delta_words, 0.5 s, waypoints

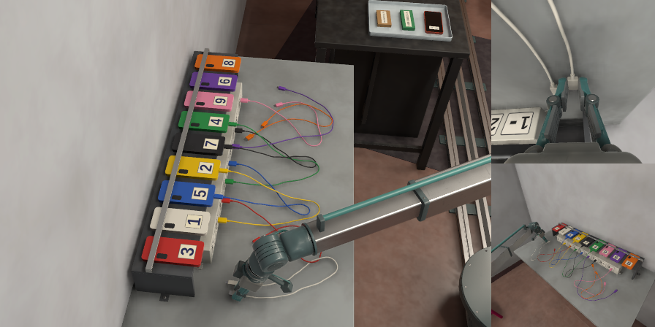R -17 1414 792, -34 94 7, -21 0 -98, 15. Base. Camera 1434, 0 75 66, 100 0 0

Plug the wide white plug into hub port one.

R left 4 up 32 away 15 ccw 1 close 15 B500500500
